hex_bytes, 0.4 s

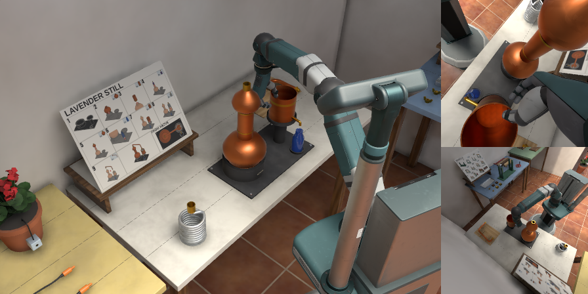R 185 1034 1442, 49 80 35, -63 60 -49, 27, tips 15 24 124, 21 67 125, 4 67 125. Base. Camera 1264, 0 66 75, 100 0 0

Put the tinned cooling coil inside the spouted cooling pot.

A3D6DE65B8147D595F82F801815810800813806800838805800800800
